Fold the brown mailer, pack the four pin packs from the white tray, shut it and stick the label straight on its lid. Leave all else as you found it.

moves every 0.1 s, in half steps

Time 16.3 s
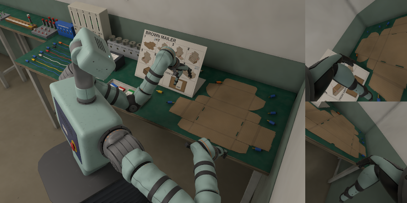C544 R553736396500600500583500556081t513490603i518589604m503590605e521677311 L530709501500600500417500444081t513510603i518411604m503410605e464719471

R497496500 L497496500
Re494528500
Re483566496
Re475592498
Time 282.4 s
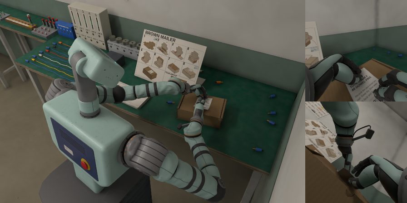C544 R551734477532554578521416550013t512526604i518551605m503552605e544723358 L559737494559576471442515420003t513469604i518453605m504453605e445713482

Rt501496501i500501500
R498496494t501495500i500504500m500503500
R490492458e503492463
R484486418e504482425 L495508497m499498502
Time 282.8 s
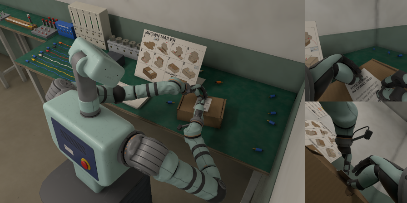C544 R551734473532554577521416550022t514520605i518555605m504555605e544723355 L559737494559576471442514420001t513469604i518453605m504458602e445713482

R500472402t499499500e509468410 L489506481m499492505
R524460405t498500500e515450410 L480504465m499489506
R544458417e515438420 L480508456m499491505
R551458431t499502500e512438431 L483510456
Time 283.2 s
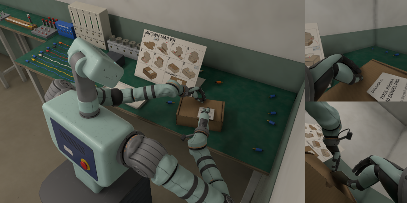C544 R555727453532554578521416550024t513519605i518556605m503555605e547712335 L555736488559576472442515420006t513469604i518453605m503447607e442717480

R534474460t499502500e506462461 L482512458m500501500
R511490488t500503500 L480512456m500506499e487524488
L479512455m500511497e486516496
L479510457m499513496e489510502
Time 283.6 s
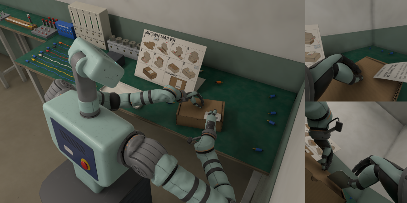C544 R559724448532555578521416550021t512522605i518556605m503555605e547707330 L552737479559576472443516420010t513469604i518453605m504440609e439721478

Rt500501500 L486510472m499516495e494504502
Lm499516495
Lm500515495
Rt500501499 L497508497m500512495
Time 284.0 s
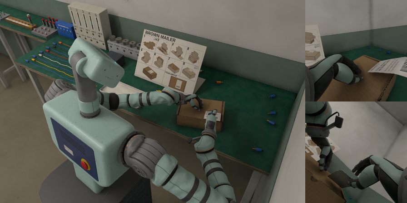C544 R559724448532554578521416550020t513523605i518556605m503555605e547707330 L550737476559576472442515420004t513469605i518453605m503452605e438722479

Lm501509496
hold
Lm500502500
Rt500499500 Lm500500501
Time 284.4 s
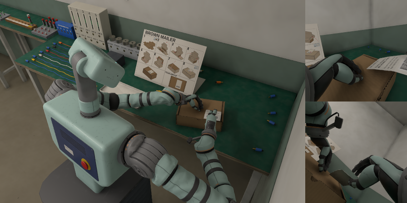C544 R559724448532554578521416550019t513524604i518556605m503555605e548707330 L550738476559576471442514420001t513469605i518453605m504459602e438722479

Lm500498502
Rt500499501 Lm500497502
Lm499496503
Lm499495503
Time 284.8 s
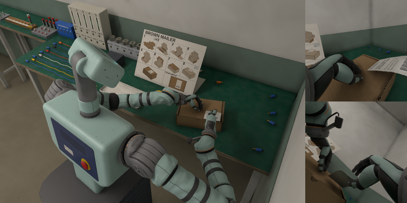C544 R559724448532554578521416550020t513522605i518556605m503555605e547707330 L550737476559576471442514420001t513469604i518453605m504458602e438722479

Lm499494504
Lm499493504
Lm499492504
Lm500491505
